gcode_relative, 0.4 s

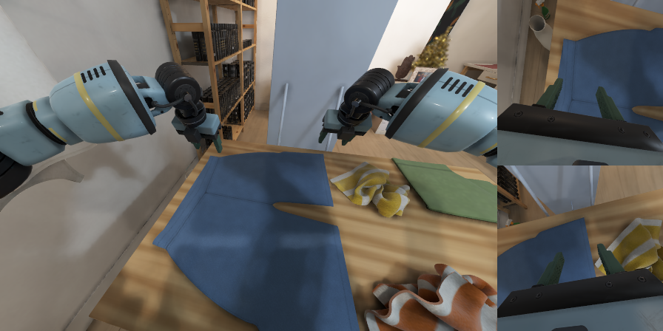R 705 -280 429, 47 -10 -88, -20 -98 0, 63. L 661 126 433, 35 -8 -93, -25 -97 -1, 64. Base. Head 0 40. Camera 228 0 721, 76 0 -65, 0 -100 0

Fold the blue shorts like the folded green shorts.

T1 G91 G1 X48.1 Y3.8 Z-43.0 A-0.7 B-2.5 C0.0 S63.5
T2 G91 G1 X45.1 Y-14.5 Z-36.4 A-1.1 B-4.7 C0.5 S63.6
